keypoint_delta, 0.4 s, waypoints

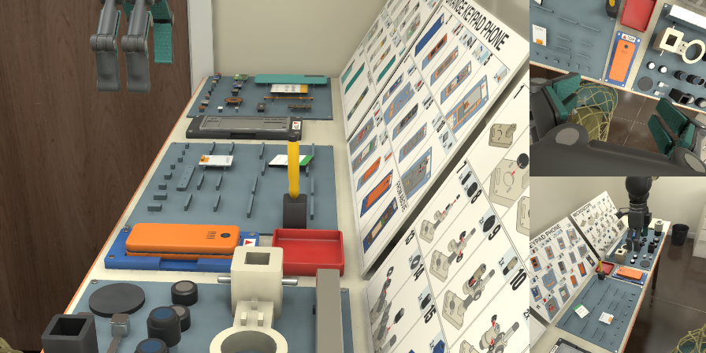R -137 190 727, -2 100 0, -7 0 -100, 112. Base. Camera 404, 0 39 92, 100 0 0

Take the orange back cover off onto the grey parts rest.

R504514499501501493502500507 B500500500
